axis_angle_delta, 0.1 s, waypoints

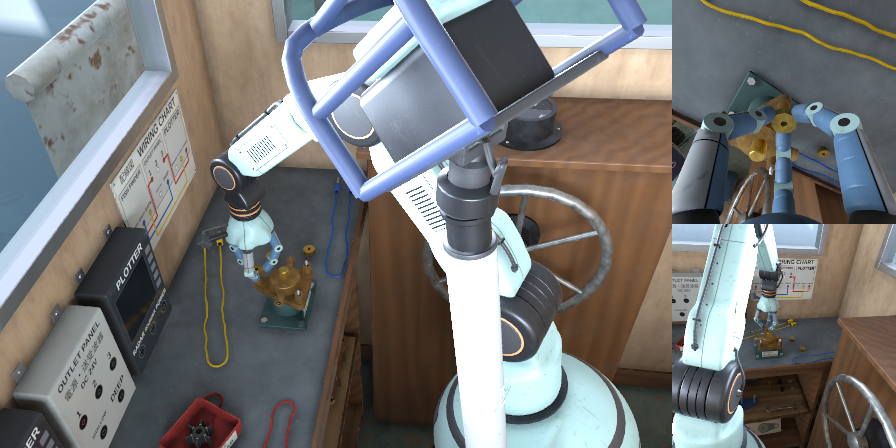R 483 13 105, -1 1 -100, 50 -86 -1, 21, tips 0 -19 146, 16 9 146, -16 9 146. Base. Camera -201 651 1010, 45 -60 -66, -83 -56 -5

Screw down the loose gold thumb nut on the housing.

position: 0.1 0.0 0.1; rotation: -0.01 0.01 -1.00 51.3; gripper: 0.7; thumb: 0.0 0.7 -0.3; index: -1.0 -0.4 -0.5; middle: 0.9 -0.5 -0.4
base: 0.0 0.0 0.0
